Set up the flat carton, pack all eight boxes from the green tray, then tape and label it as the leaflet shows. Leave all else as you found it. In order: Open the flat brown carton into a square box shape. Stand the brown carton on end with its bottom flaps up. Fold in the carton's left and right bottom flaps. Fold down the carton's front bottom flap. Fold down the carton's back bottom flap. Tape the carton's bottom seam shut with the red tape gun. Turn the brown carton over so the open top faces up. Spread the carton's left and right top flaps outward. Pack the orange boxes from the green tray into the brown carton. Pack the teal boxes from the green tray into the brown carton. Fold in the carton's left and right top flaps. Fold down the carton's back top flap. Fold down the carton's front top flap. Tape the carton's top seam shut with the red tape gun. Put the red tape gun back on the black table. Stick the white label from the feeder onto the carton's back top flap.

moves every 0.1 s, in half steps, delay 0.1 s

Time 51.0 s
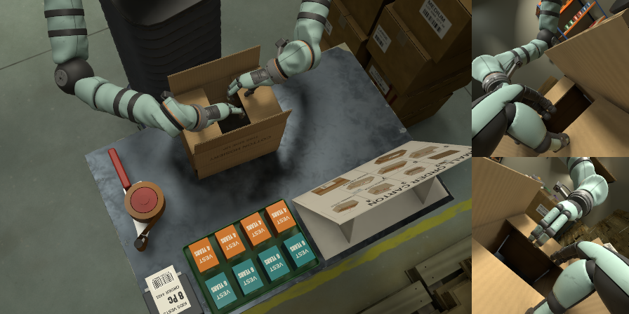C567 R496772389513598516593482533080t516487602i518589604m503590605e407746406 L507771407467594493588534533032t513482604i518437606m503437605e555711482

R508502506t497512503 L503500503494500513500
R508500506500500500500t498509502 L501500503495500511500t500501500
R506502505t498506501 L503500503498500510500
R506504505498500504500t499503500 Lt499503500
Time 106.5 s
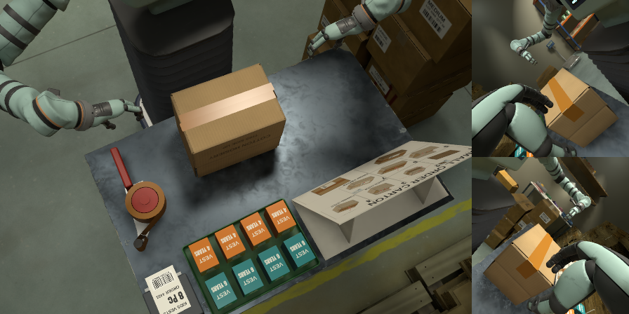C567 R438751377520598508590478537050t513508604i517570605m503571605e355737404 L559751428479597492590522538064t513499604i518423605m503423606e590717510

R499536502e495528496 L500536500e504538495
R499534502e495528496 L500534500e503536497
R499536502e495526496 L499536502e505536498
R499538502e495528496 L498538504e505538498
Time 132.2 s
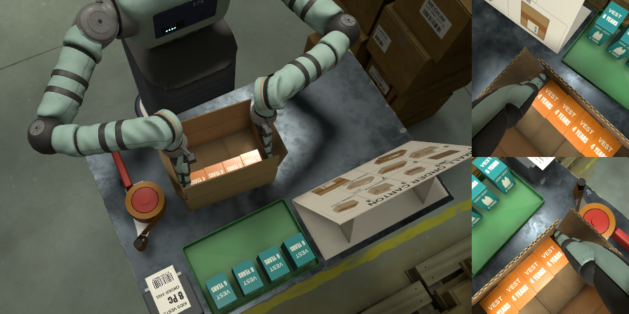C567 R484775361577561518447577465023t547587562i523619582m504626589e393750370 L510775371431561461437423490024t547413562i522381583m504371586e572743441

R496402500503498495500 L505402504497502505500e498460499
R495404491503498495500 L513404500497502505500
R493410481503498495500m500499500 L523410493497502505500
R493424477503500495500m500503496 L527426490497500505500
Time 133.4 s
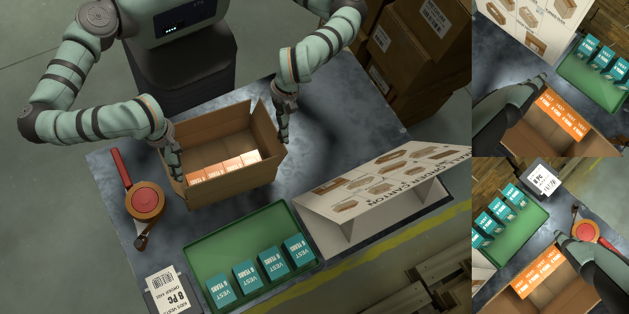C567 R482748355581555521453581467024t547587562i523620581m504627588e394736370 L516748369427555461442419493024t547413562i522380582m504371586e572729443

Rm500500499 L500500500
Rm500500499
hold
Rm500499500 L500496504
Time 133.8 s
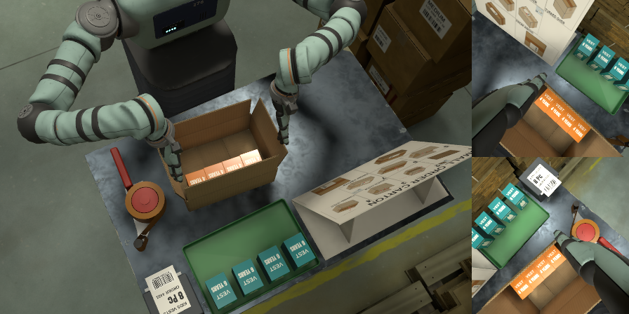C567 R482748355581555521453581467023t547587562i523620581m504626590e394736370 L516748368427555461442419493024t547413562i522380582m504371586e572730443

Rm500503496
R499498488496498498500 L503498493496500498500
R498502462491496496500 L510502474491498496500
R498506433484494492500e503518497 L517508453485494493500
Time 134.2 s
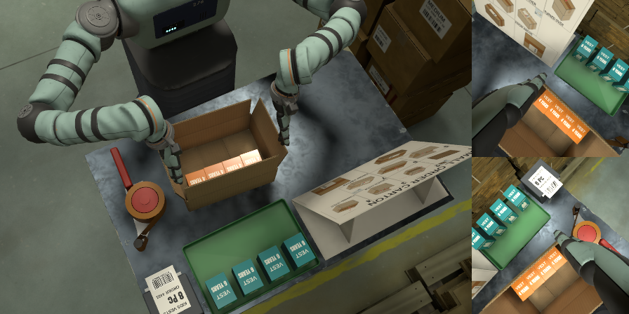C567 R482748351581555520454581463023t547587562i523620581m504626590e393736370 L518748365428555459441419495024t547413562i522380582m504371586e571730442

R497510411478494490500 L523512436479492493500
R498516400476494489500 L524516428476490491500
R500522399474494490500 L526520424475490488500
R506532406474494490500 L529530427475492488500
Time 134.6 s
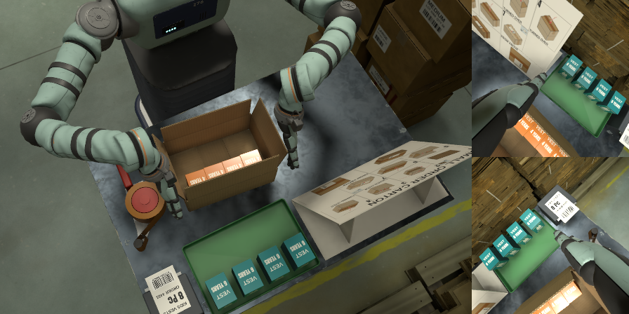C567 R482751332584552517462578450023t547587562i523620581m504626589e394740370 L522752351433553447437423503024t547413562i522380582m504371586e569732439

R515548414476496489500 L532548431476494489500
R526562424478500490500 L534564432478496490500
R534574432478502490500 L534574432477498492500e474566479
R536580437478502490500m500499500 L534578436477498492500e470568480
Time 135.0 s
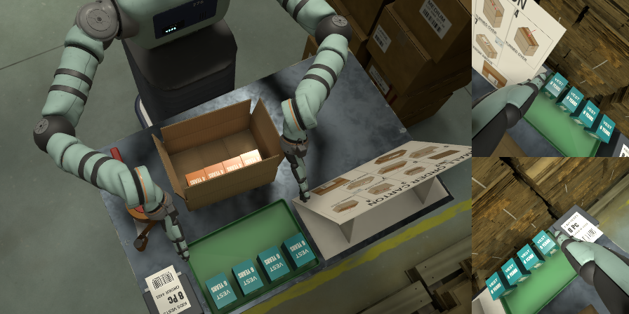C567 R486763313587548511469571436023t547587562i523620581m504626589e399748368 L529763335439548437430429513024t547413562i522380582m504371586e564740435

R533578443480502491500m500503496 L531578442480498491500e465560480
R526574453486502492500m500503496 L526576453485498493500e463552481
R520570465492502494500 L519570464491498496500e461544484
R517564477495502497500 L512564475493498497500
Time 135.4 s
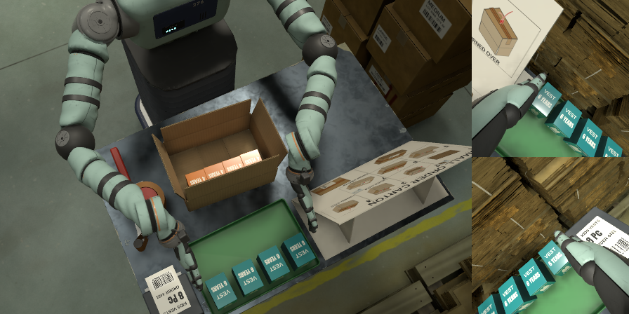C567 R493782300590543506474564428023t547587562i523620581m504626590e409761369 L536783321442544432427436522024t547413562i522380581m504371586e556754430

R514560484 L508560484
R509552491 L507552490
R507540494 L505542494
R506524496 L503526497
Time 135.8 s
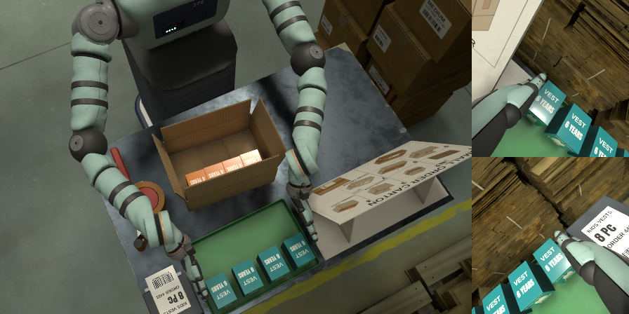C567 R495794296590543505474564428023t547587562i523620581m504626589e414766370 L537795317442543431426436523024t547413562i522380581m504371586e550760428

R502508501
L499498506
R500496504
hold
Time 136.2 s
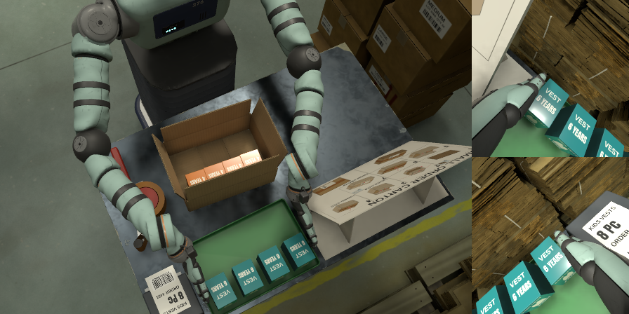C567 R495796296590543505473564428023t547587562i523620581m504626589e415767370 L538796317442543430426437522024t547413562i522380581m504371586e549761428

hold
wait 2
L499494506
Rm500499500
Rm500503496
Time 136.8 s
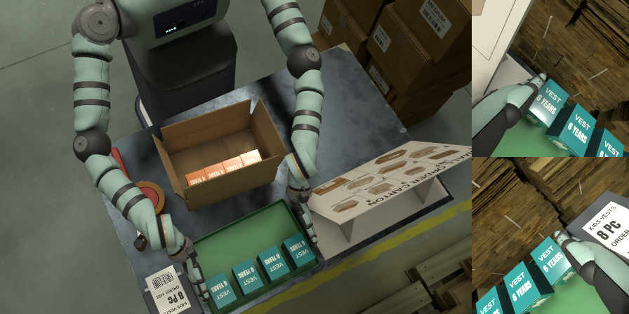C567 R495796296590543505473564428023t547587562i523620581m504626589e415767370 L537796317442543430426437522024t547413562i522380581m504371586e549760428

hold
hold
R513496510m500503496 L493496501
R526494514 L486496498
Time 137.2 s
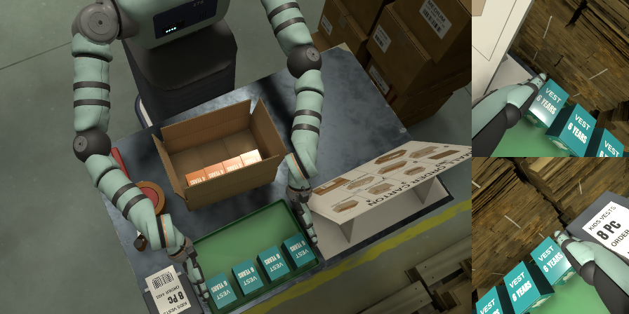C567 R496796296590543504473564428024t547587562i523620581m504626589e415767370 L537796317442543430426437522024t547413562i522380581m504371586e549760428

R534494518m500499500 L483494494
R536496519e533506504 L482494492
R537496519m500503496 L479496493
R536496519m500505494 L480496495500500500500
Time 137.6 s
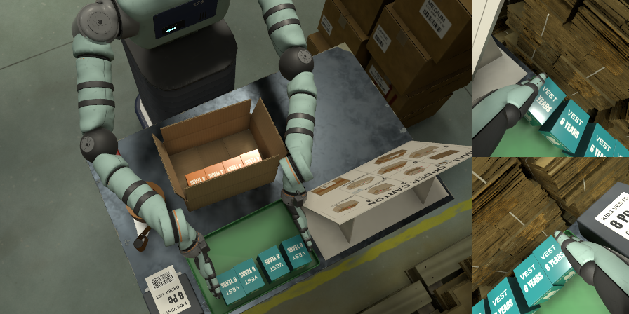C567 R503796299590543505473564428022t547587562i523620581m504624592e419767370 L533796314442543431426437522024t547413562i522380581m504371586e543759425

R532496517m500505493 L482494496
R526496516m500504494 L485496500502500501500
R513494519505500503500m500503495 L487494509507502503500
R502494525513500506500m500501497 L487492523512502508500i500501502
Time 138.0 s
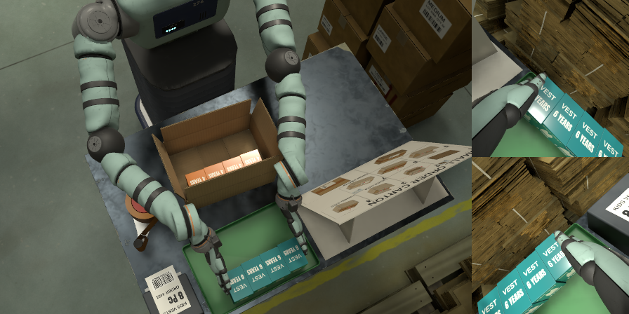C567 R509796302590544505472564429026t547587562i523622579m504630584e423767370 L530796312442545432426435521027t547413562i523377578m504369583e532755422

R494492532522498510500i499499501m499498501 L484490535519500511500i500501502
R491490540527498513500i499498503m499498501 L482490544525500514500i500503504m499503504
R489490543530498512500i499499502m499498501 L481490546528500515500i500503504
R487492542530498512500m499500498 L481490546527502517500m498504505
